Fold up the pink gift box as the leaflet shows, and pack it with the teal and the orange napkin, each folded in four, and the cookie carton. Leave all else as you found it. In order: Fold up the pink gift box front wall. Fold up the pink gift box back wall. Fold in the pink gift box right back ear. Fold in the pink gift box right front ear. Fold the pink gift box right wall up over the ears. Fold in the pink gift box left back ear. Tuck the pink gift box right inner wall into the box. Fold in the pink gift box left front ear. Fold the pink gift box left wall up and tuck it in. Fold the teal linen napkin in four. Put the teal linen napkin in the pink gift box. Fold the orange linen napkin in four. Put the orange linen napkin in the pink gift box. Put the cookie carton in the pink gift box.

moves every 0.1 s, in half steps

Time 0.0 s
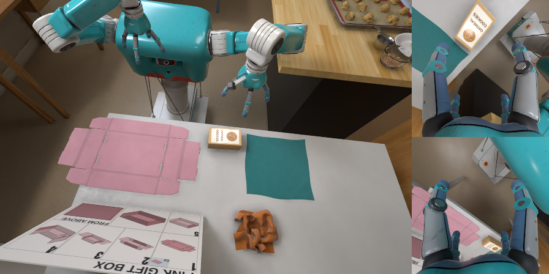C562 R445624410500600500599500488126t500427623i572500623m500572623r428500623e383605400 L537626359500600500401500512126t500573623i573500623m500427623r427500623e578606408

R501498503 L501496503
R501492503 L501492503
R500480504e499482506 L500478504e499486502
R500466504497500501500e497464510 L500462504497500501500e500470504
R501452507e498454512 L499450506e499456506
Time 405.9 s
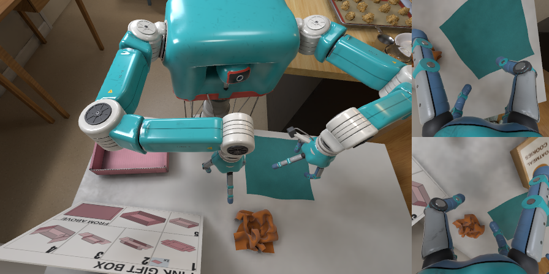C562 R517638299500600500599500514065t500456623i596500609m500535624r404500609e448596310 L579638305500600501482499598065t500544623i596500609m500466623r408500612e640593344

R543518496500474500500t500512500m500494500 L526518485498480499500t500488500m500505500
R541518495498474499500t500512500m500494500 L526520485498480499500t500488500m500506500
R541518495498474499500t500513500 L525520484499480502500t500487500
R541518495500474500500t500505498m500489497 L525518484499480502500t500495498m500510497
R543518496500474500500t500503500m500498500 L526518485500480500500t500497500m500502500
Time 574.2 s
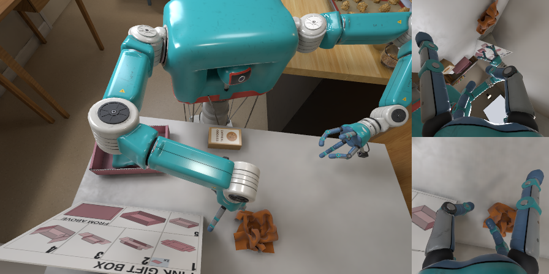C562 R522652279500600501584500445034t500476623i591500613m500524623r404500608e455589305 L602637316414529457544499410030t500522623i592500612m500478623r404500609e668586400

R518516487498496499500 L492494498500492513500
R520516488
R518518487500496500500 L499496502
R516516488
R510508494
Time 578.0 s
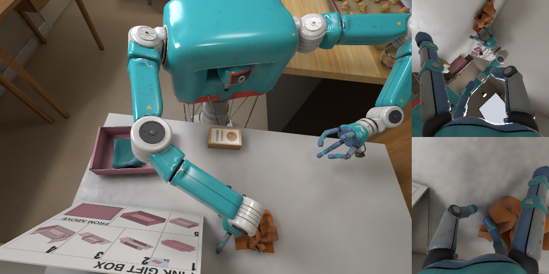C562 R527674265500600500587500450019t500484623i596500609m500516623r406500610e470606306 L601637316414526455546501411030t500522623i592500612m500478623r404500609e668587400

R504502509
R503496511
R503496511
R504494509
R506496510
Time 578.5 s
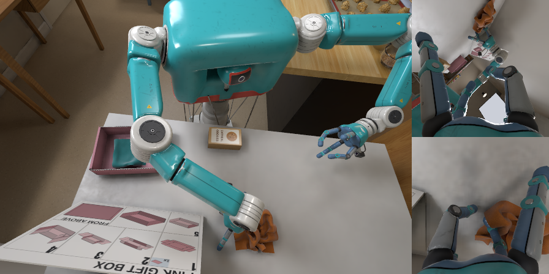C562 R528675267500600500587500450019t500484623i596500609m500516623r406500610e470605306 L601637316414526455546501411030t500522623i592500612m500478623r404500609e668587400

R506496510
R506496510
R505496512
R505496512
R502496508
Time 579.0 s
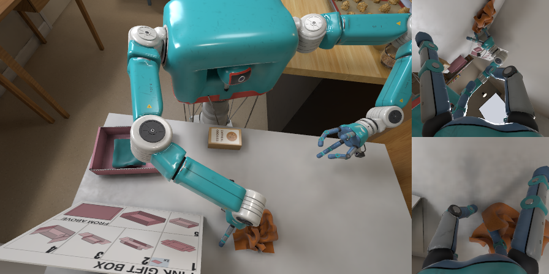C562 R530675270500600500587500451019t500484623i596500609m500516623r406500610e470605306 L601637316414526455546501411030t500522623i592500612m500478623r404500609e668587400

R502494505
hold
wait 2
Rt500502499m500497499r498500498
R496498503t500507497i499500501m500491496r500500499
R494498506t500502499i500500499m500497499r498500498
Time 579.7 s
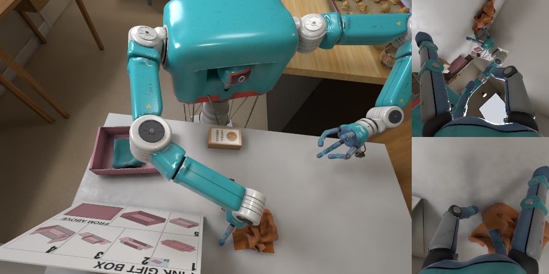C562 R530675270500600500587500450014t500486622i596500609m500514622r406500611e470604306 L601637316414526455546501411030t500522623i592500612m500478623r404500609e668587400

R496496507t500506497i499500501m500492496r499500499
R500496509t500499502i501500499m500502502r497500497
R503496511t500502500i501500499m500497499r497500498
R503496511t500505497i499500501m500491495r500500499
R504494509t500498501i502500498m500503502r497500497
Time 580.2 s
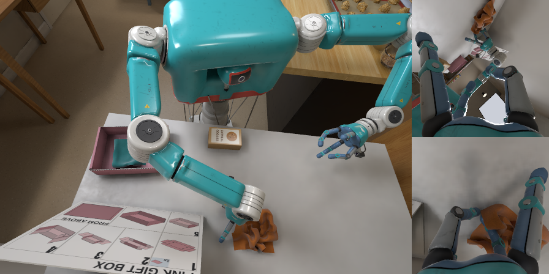C562 R530675273500600500587500450001t500492620i594500611m500506619r407500611e468604306 L601637316414526455546501411030t500522623i592500612m500478623r404500609e668587400

R504496509
R504496509
Ri503500497
hold
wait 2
R499496502500508500500
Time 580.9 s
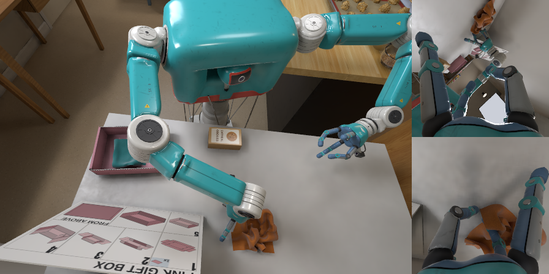C562 R531675274500600500587500451013t500487623i594500610m500513623r404500609e469604306 L601637316414526455546501411030t500522623i592500612m500478623r404500609e668587400

R501496503500518500500
R501496503500526500500
R503496504500528500500
R503496504500528500500
R501496503500528500500
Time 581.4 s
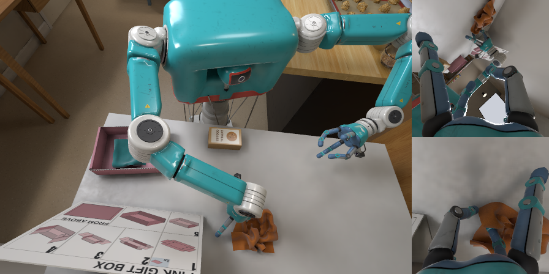C562 R531675274500600500574500433013t500487623i594500610m500513623r404500609e469604306 L601637316414526455546501411030t500522623i592500612m500478623r404500609e668587400

R501496503500526500500
R501496503498522499500
R503496504498518499500e503494499
R501496503500514500500
R501496503500508500500
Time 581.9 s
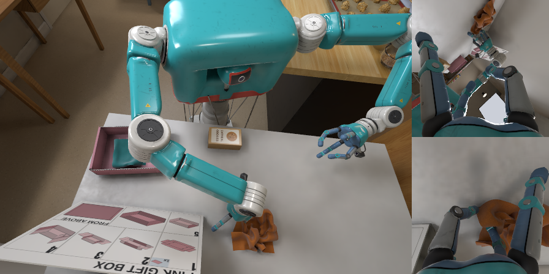C562 R532675274500600500559500420013t500487623i594500610m500513623r404500609e469603306 L601637316414526455546501411030t500522623i592500612m500478623r404500609e668587400

hold
hold
Rt500504500i502500498m500495500
Rt500505500
Rt500505500m500494500
Rt500505500m500494500
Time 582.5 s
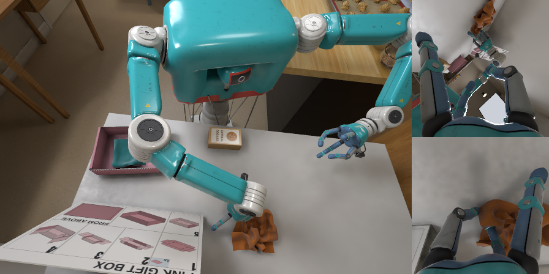C562 R532675274500600500558500419005t500491623i594500611m500509624r404500609e469603306 L601637316414526455546501411030t500522623i592500612m500478623r404500609e668587400

Rt500505500m500494500
Rt500505500m500493502
Rt500506499m500492500
Rt500507499
Rt500505497m500489495
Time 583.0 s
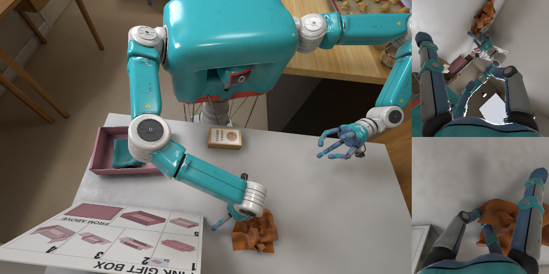C562 R532675274500600500558500419000t500495625i594500611m500506628r404500609e469603306 L601637316414526455546501411030t500522623i592500612m500478623r404500609e668587400

Rt500511493i500500499m500480490r503500503
Rt500516489i497500502m500471483r505500504
Rt500517489i495500504m500471482
Ri496500503r505500504
Ri497500502m500472483r505500504
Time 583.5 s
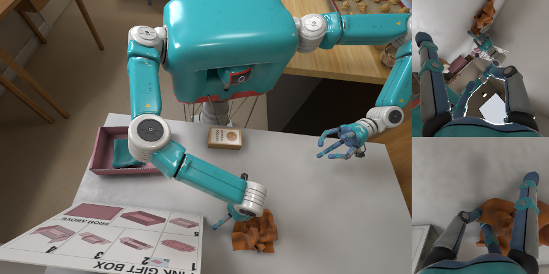C562 R532675274500600500558500419000t500495624i587500616m500504627r409500613e469603306 L601637316414526455546501411030t500522623i592500612m500478623r404500609e668587400

R499490502i498500501r506500504
R500484500r506500504
R500480500i501500499r506500504
R500480500r506500503
R502480501r506500503
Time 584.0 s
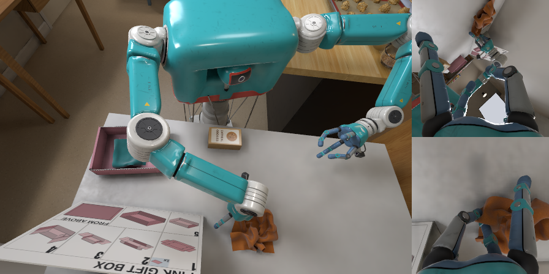C562 R532672274500600500558500419000t500495624i581500620m500504627r417500618e469602306 L601637316414526455546501411030t500522623i592500612m500478623r404500609e668587400

R502478501
R503478499r505500502
R503476499r504500502
R504476500
R504476500
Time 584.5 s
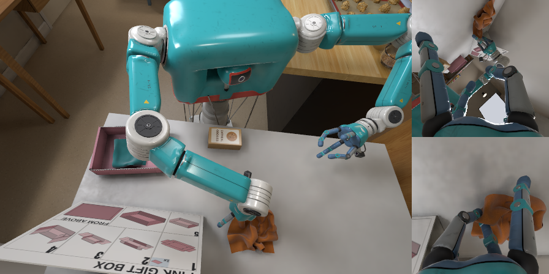C562 R532667274500600500559500419000t500495624i581500620m500504627r424500621e469600306 L601637316414526455546501411030t500522623i592500612m500478623r404500609e668587400

R504474500
R504470500
R507468499
R507470499
R509468500
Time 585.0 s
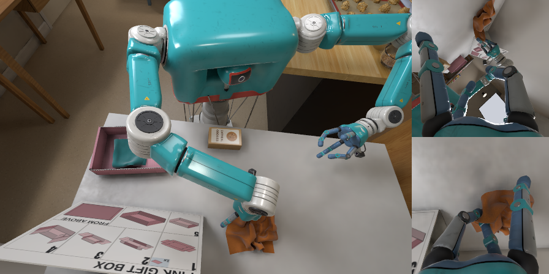C562 R534660273500600500558500419000t500495624i581500620m500504627r425500622e471596306 L601637316414526455546501411030t500522623i592500612m500478623r404500609e668587400

R508466502e512478502
R508462502
R508462502
R510460503
R510460503
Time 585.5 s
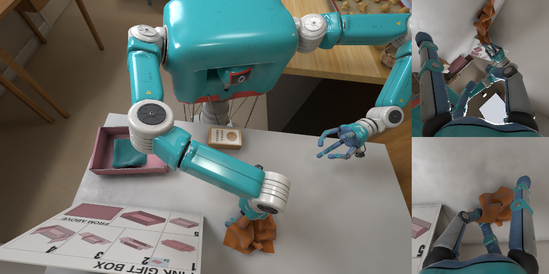C562 R536652273500600500558500419000t500495624i581500620m500504627r425500622e473591307 L601637316414526455546501411030t500522623i592500612m500478623r404500609e668587400

R512456504
R511456506
R510454507
R509454509
R510452510500502500500
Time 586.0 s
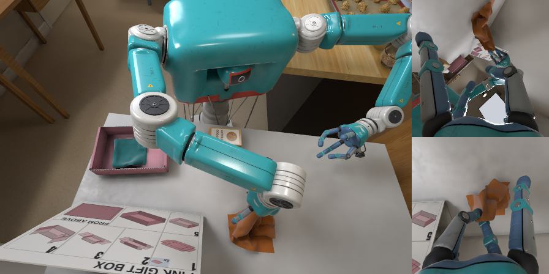C562 R539640275500600500559500419000t500495624i581500620m500504627r425500622e476586308 L601637316414526455546501411030t500522623i592500612m500478623r404500609e668587400

R510450510
R509452512
R510452515e510470510
R511450517
R510450519
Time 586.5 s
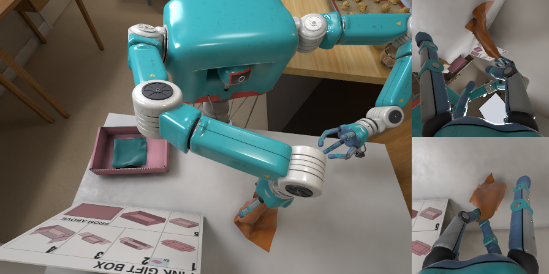C562 R542628278500600500558500418000t500495624i581500620m500504627r425500622e478579311 L601637316414526455546500411030t500522623i592500612m500478623r404500609e668587400

R511452522
R510452524
R512452525
R511454526
R510456528
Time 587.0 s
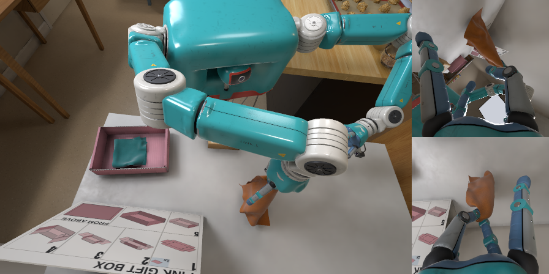C562 R545616284500600500558500419000t500495624i581500620m500504627r425500622e481573313 L601637316414526455546501411030t500522623i592500612m500478623r404500609e668587400

R509458530
R511458531
R512460533
R511464535
R509466534
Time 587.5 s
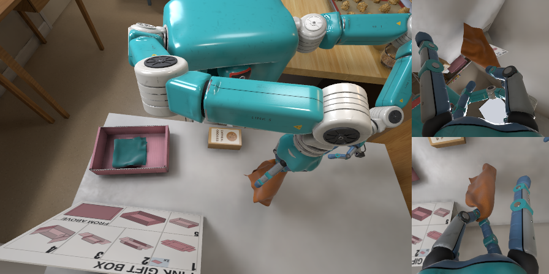C562 R548606292500600500558500418000t500495624i581500620m500504627r425500622e482568316 L601637316414526455546501411030t500522623i592500612m500478623r404500609e668587400

R509468534e504476514
R510470537
R509472539
R507476538
R507478538
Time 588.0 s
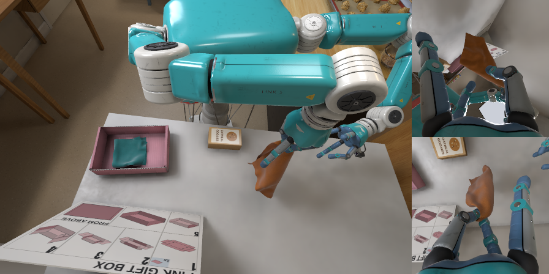C562 R551599301500600500558500419000t500495624i581500620m500504627r425500622e483563319 L601637316414526455546501411030t500522623i592500612m500478623r404500609e668587400

R509480539
R509482539
R507484538502500501500
R506486540
R505488541
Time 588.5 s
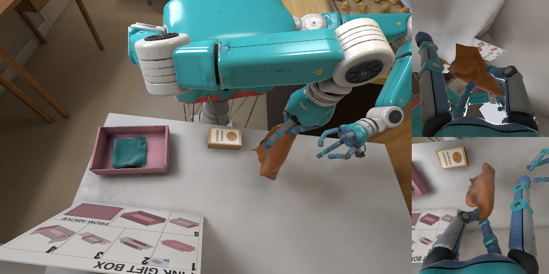C562 R553595311500600500558500419000t500495624i581500620m500504627r425500622e484560321 L601637316414526455546501411030t500522623i592500612m500478623r404500609e668587400

R506488540
R505488537
R503492524
hold
R499496502
